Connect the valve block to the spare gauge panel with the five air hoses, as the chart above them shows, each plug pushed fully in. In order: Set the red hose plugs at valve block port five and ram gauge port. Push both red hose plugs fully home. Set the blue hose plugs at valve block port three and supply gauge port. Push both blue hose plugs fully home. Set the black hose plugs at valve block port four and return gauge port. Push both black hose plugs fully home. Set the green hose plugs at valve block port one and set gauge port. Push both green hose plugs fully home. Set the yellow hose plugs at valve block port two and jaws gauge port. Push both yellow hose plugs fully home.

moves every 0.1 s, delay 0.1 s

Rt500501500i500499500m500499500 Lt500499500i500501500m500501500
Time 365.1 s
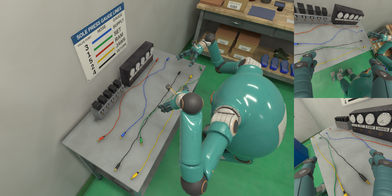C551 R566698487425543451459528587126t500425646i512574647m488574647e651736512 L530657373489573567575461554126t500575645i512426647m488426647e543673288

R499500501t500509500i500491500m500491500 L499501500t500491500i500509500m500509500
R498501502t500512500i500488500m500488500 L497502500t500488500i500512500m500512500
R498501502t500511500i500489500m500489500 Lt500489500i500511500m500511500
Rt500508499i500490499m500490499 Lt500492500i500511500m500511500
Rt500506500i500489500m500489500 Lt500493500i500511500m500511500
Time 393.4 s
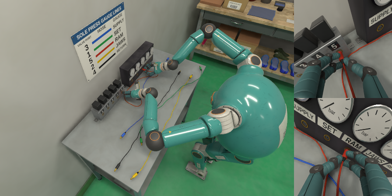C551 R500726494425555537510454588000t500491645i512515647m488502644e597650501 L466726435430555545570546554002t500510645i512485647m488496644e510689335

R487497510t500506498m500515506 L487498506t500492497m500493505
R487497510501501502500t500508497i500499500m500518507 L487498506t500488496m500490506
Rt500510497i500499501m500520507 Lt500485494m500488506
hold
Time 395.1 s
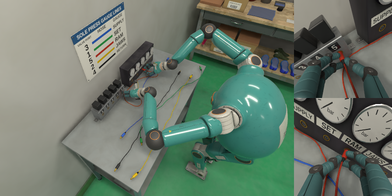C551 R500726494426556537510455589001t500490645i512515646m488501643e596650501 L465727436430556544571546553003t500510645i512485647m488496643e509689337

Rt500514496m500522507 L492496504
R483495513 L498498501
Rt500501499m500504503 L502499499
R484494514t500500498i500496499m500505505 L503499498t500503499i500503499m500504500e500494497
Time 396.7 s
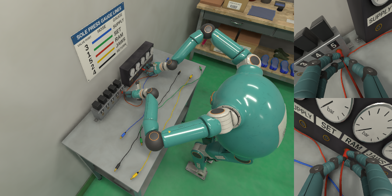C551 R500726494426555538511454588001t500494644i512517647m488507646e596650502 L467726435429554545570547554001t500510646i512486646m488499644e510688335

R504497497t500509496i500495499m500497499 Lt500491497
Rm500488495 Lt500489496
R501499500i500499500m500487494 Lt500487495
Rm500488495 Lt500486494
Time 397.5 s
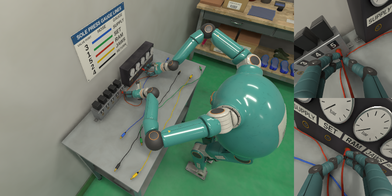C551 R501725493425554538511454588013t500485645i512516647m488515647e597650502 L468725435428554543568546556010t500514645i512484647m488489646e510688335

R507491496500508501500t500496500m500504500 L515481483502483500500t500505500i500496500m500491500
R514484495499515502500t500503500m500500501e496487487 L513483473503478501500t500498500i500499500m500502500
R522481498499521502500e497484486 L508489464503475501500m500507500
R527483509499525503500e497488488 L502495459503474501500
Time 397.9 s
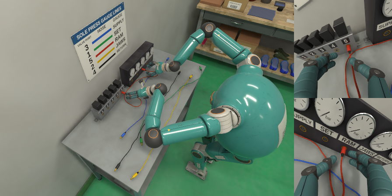C551 R507719492433553553531455584027t500477646i512521647m488522647e596645498 L473717423417552520546544578028t500523645i512479646m488476646e509688338

R528489522499529504500 L498500458503474501500e500494499
R528497532499530503500 L496502458503474501500e499483498
R526501536499530503500 L496502457503474501500e499478497
R525502537499531504500 L496502457503474500500e500478497
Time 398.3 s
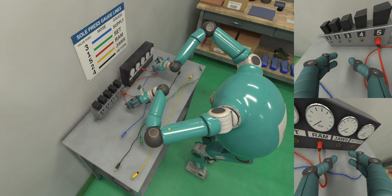C551 R519716503455551574562458566026t500478646i512521647m488521647e595644496 L472717406414550493516540590026t500522646i512479646m488479646e509685337

R525502536499531504500 L495501458503474500500e501479498
R525502537499530504500 L495501458503474501500e501480497
R524503537499530504500 L495503458503475501500e502480495
R524504537499530503500 L494503458503475500500e503482495
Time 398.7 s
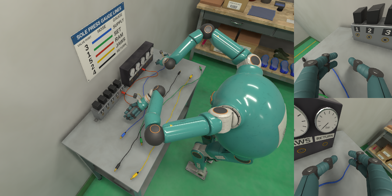C551 R531718519490550586588464531026t500478646i512521647m488521647e594648497 L471718386422550463479535591026t500522645i512479646m488479646e509675336

R522504536499529504500 L493504460504475500500e503483496
R519510532499525503500 L493510467503478500500e502492497
R514512526499520503500 L493511475502482501500e500497500
R509512517500515502500 L494512483502487501500e500501502
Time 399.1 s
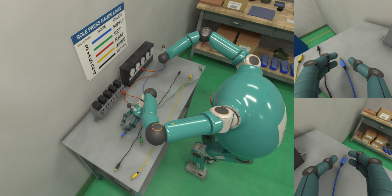C551 R541720534523552582595470493026t500478646i512521647m488521647e593655500 L468721369438552441449530580026t500522645i512479646m488479646e510669333

R506511510500510501500 L494510491501492500500e499500503
R502505505500505501500 L496506496501496500500
L499503500500498500500
R500501500500500500500
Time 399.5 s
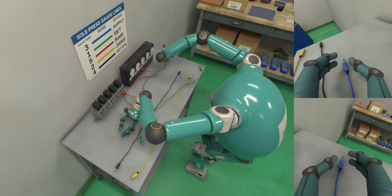C551 R544724538532553579594471480026t500478646i512521647m488521647e592661500 L466725365445553435440529574026t500522645i512479646m488479646e510669334

hold
hold
R500503500 L500503500
R500507500 L501507501
R501511500 L501511501
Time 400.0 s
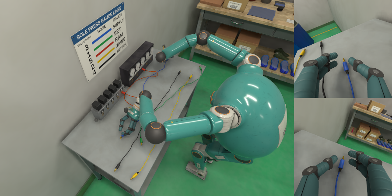C551 R544725538532553579594471481026t500478646i512521647m488521647e592661500 L466725366445552435439529574026t500522646i512479646m488479646e510669335

R501513500 L500513501501501500500
R501513499 L500513500
R500513499 L500512500500500500500
R500511500 L500510500
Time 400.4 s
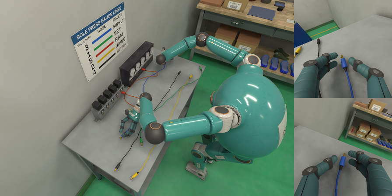C551 R544730538532553579594471481026t500478646i512521647m488521647e591664500 L466731366445553436440528575026t500522646i512479646m488479646e509672335

R500507501 L500507501
R501506500
L501504500
Rt500498501
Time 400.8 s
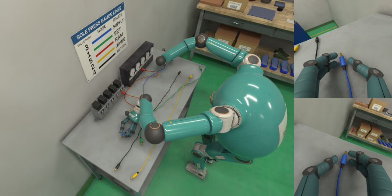C551 R544732538532552579594472480024t500479645i512521647m488521647e590666500 L466733366445552435439528574025t500521645i512479646m488479646e509673336

R501505500 Lt500502500
Rt500497501 Lt500502501
hold
Rt500496501 Li500498500m500509500
Lt500497500m500519494
Rt500496502 Lt500477494i500499500m500520493
Rt500495502 Lm500516493
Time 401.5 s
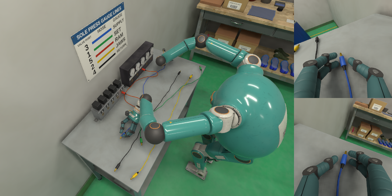C551 R544732538532552579594473480024t500479645i512521647m488521647e590666500 L466733366444552435439527575022t500521645i512478647m488486646e509673336

Lm500515493
Lt500485494m500519491
Rt500494502
Lt500486494
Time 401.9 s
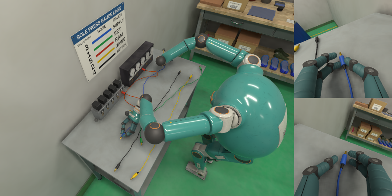C551 R544732538532552579594473480025t500479645i512521647m488521647e590666500 L466733366445552435440528575011t500512645i512477647m488490644e509673336

hold
Rt500494502
hold
Rt500493502
hold
Rt500501500i500502500m500492500
Rt500505500m500480493
Rt500523494m500480493
Rm500483493
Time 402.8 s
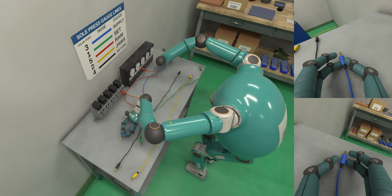C551 R544732538532552579594472481017t500482645i512522647m488510644e590666500 L466733366445552435440528575011t500512645i512477647m488490644e509673336

Rm500482492
Rt500515495m500480491
Rt500514495m500480490
hold
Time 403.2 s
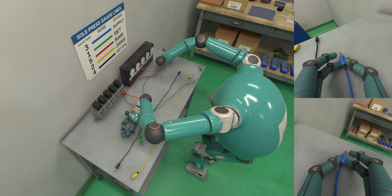C551 R544732538532552579594472481011t500489645i512523647m488510644e590666500 L466733366445553435440528575011t500512645i512477647m488490644e509673336

Rt500514494
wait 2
R501498500 L500497500
R501491499 L500489500
R499480498 L500479503e501486500
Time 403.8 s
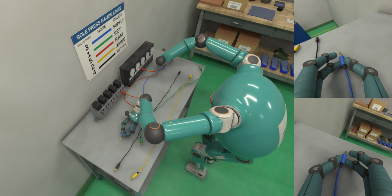C551 R544731538532552579594471481011t500489646i512523647m488510644e591665500 L466731366445553435440529575011t500511645i512477647m488490644e509672336

R497474495 L501475506e500481504
R495476492 L501475509e500483507
R494479491e499492496 L500479510e500485508
R496487493e499493495 L499488507e501489507
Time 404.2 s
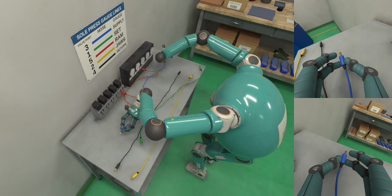C551 R542721535532553579594472481010t500489646i512523647m488510644e591661499 L467721369445553436440528575011t500511645i512477647m488490644e510666337

Le500496503
hold
hold
R497496493500497500500 L502498504500503500500
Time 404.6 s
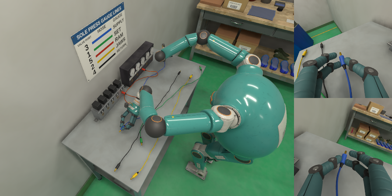C551 R542719534532553579594471481010t500489646i512523647m488510644e591659498 L466720370445553435440529575011t500511645i512477647m488490644e510663339

R493493484500492500500 L504497508500508500500
R488491473500486500500 L504495512500513500500e503490496
R484493464500482500500 L504495516500517499500e504487495
R479496456500478500500 L504496522500521499500
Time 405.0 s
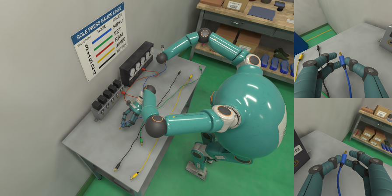C551 R536716523516553584596471499010t500489646i512523647m488510644e591653496 L468718376434553447455529585011t500511645i512477647m488490644e511660338

R475499452500475500500 L503498524500523499500
R473499451500475500500 L501498525501524500500
R474502451500475500500 L501500526501525499500
R474502451499474500500e494491483 L500501526500524499500
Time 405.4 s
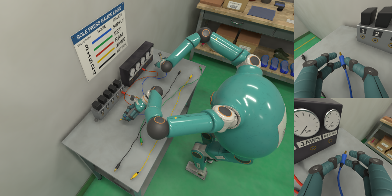C551 R526716504488552584591471531010t500489646i512523647m488510644e589650491 L468717387421554470484529594011t500511645i512477647m488490644e512659335

R474501451499474500500 L498502525500524499500
R474501452500474500500 L496503524501525499500
R474503452500474500500 L494505524501525499500
R473501452500475501500 L490505523501524499500
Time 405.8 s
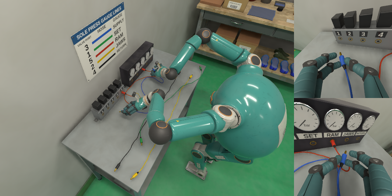C551 R513717483456553573571471564010t500489646i512523647m488510644e586648484 L467718398417555501520529594011t500511645i512477647m488490644e514658329

R473502454500475500500 L487507521501524499500
R468505460499474500500 L484509519501524499500
R464509469499475500500 L482510516501523499500
R466512487500479501500e497513504 L483509512501520500500
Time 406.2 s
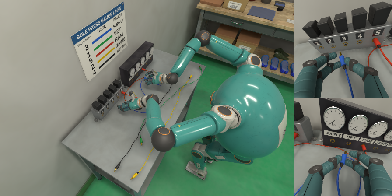C551 R499718463432553551542471586010t500489646i512523647m488510644e584649480 L461721408423556531553528580011t500511645i512477647m488490644e516660323

R470514503500483501500e499512508 L485508507501516500500
R478512509500488500500 L489505505501512500500
R486508509500492500500 L492503503500508500500
R493504506499495500500 L496502501500504499500
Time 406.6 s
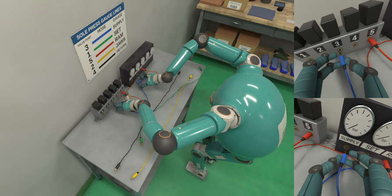C551 R487724462422553534521471593010t500489646i512523647m488510644e583654481 L456724412432556548569528566011t500511645i512477647m488490644e517661320

R498501503 L499501500
hold
hold
hold
R499501501501500501500 L499500501
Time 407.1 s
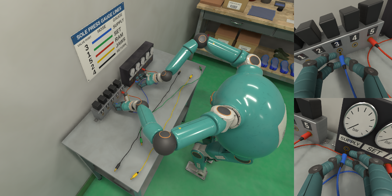C551 R486724464421553531518472594010t500489646i512523647m488510644e584655484 L455725412434557549571527565011t500511645i512477647m488490644e518661320

R497501501
R496501501 L499500501
R497501501 L498500501
R498501501 L498500502
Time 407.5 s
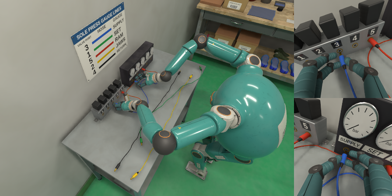C551 R484725464421552532519471594010t500489646i512523647m488510644e583656483 L455725412434557549571527565011t500511645i512477647m488490644e517661320

R498500501 L498500501
R497499501 L498499501
R497500502 L497500502
R497500502 L496500502
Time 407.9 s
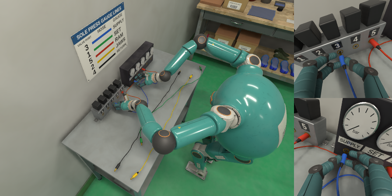C551 R483724465421552532519471594010t500489646i512523647m488510644e583657483 L454725413434557549571527565011t500511645i512477647m488490644e517661321

R497500502 L496500502
R496500502 L496500503
R495500503 L496500503
R494500504 L495500503
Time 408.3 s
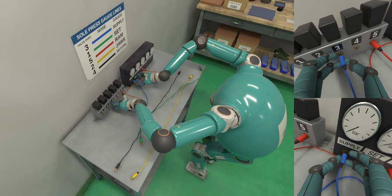C551 R482725465421552532518471594011t500489646i512523647m488510644e583657483 L452725414434557549571527565011t500511645i512477647m488490644e516661322

R494501504 L494501503
R494501503500501501500 L494501503
R497501502
Li500499501m500519491
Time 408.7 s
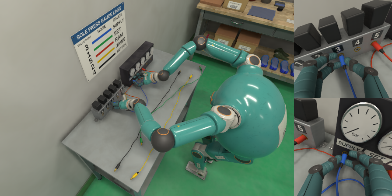C551 R481725466421552532519471594010t500489646i512522646m488510644e582658482 L451725415434557549571527565010t500511645i512478646m488490644e516661323

Ri500501501 Li500498501
Rt500511496m500485494 Lt500489496m500514494
R498501502t500504499i500501500m500495498 L498501501t500496499i500499500m500505498
R499501501t500499500m500501500 L499501500t500501500m500499500
Rt500498500i500502500m500502500
